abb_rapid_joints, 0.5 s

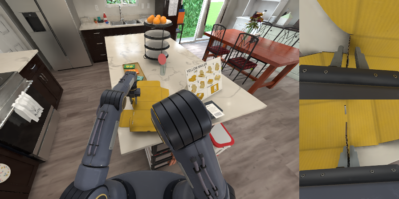R joints -64 50 -51 136 -9 -18 37, 428 -111 39, 60 1 -80, 0 -100 -1, 2. L joints -16 73 -27 36 7 85 5, 639 124 44, -16 0 -99, 0 -100 0, 26. Torso joints 582. Base. Head 0 46. Camera 54 1 682, 70 0 -72, 0 -100 0
T_ROB_R: MoveAbsJ [-63.9,50.1,-51.5,135.6,-9.3,-18.4,36.6], vmax, fine, tool0;
T_ROB_R: g_MoveTo 2.3;
T_ROB_L: MoveAbsJ [-16.0,72.8,-26.8,36.1,6.6,84.6,5.4], vmax, fine, tool0;
T_ROB_L: g_MoveTo 26.5;
Set_torso [582.1];
Set_base [0.0,0.0,0.0];
Set_head [-0.1,45.8];

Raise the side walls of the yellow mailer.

T_ROB_R: MoveAbsJ [-47.4,38.1,-36.2,122.5,-17.8,11.6,33.2], vmax, fine, tool0;
T_ROB_R: g_MoveTo 0.0;
T_ROB_L: MoveAbsJ [-13.9,76.4,-26.4,28.1,7.0,91.4,5.7], vmax, fine, tool0;
